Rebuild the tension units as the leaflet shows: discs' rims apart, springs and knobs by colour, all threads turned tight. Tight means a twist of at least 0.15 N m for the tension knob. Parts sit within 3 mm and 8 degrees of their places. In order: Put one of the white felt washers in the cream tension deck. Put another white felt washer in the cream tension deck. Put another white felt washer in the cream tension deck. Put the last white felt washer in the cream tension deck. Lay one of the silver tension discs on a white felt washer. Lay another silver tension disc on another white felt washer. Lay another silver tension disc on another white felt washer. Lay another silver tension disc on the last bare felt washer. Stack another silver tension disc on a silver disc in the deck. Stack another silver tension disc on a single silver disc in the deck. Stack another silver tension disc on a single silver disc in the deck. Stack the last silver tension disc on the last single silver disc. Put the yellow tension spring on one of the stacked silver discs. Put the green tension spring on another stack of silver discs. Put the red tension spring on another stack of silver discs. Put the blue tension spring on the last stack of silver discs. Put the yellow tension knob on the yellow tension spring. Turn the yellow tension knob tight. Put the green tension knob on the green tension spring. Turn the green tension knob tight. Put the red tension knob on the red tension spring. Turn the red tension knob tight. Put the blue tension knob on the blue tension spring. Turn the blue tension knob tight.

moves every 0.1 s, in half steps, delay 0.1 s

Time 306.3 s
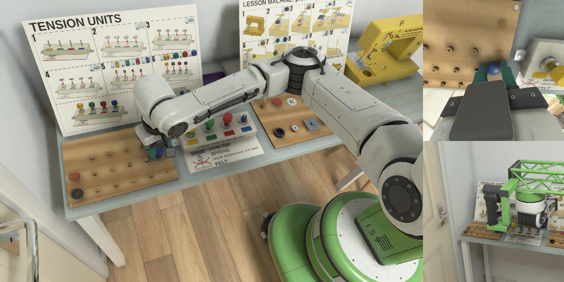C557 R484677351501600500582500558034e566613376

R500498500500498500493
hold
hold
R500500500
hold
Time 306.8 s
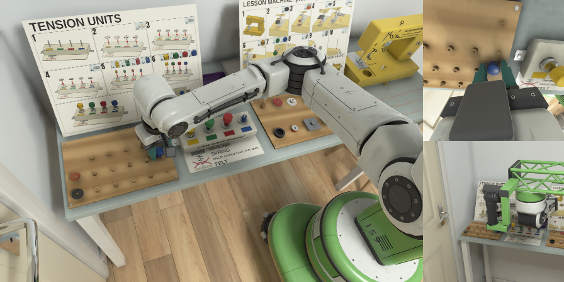C557 R484677351501600500581499559030e566613376

R500500500500500500493
hold
hold
hold
R500500500500502500493
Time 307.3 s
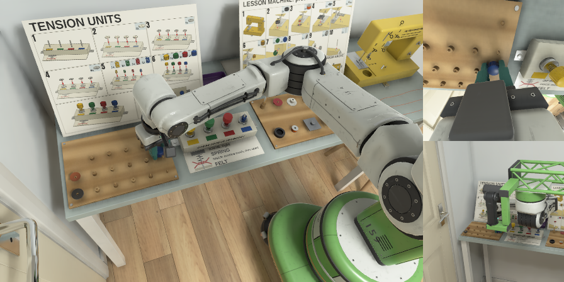C557 R484677351501600500581499559025e566613376

R500500500500502500504
hold
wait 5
R500484500
R500466500e505476508
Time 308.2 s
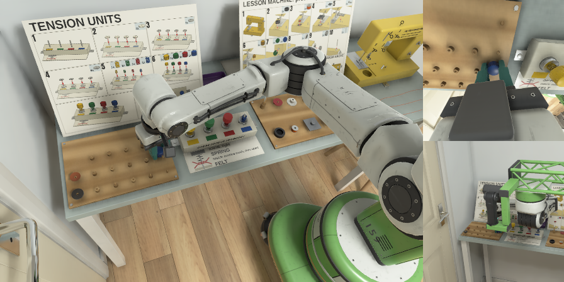C557 R484677351501600500582499558025e566612376

R502440501500496500500e501462510
R506424502500492500500e502456511
R513426506500476500500e513454513
R524442511500458500500
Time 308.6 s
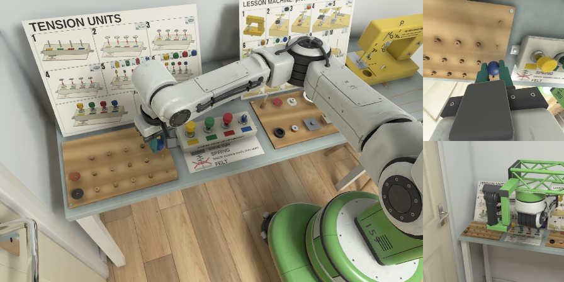C557 R484663352500600500579500562025e567604379

R533466515500438500500
R542484520500422500500
R545494522500416500500e546480511
R547498523500414500500
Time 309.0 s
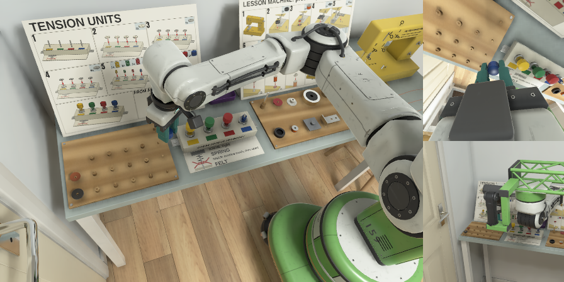C557 R492657355500600500540500592025e576599381

R547498523498412499500
R545498522498412499500
R545498522500412500500e547482505
R547498523502412501500
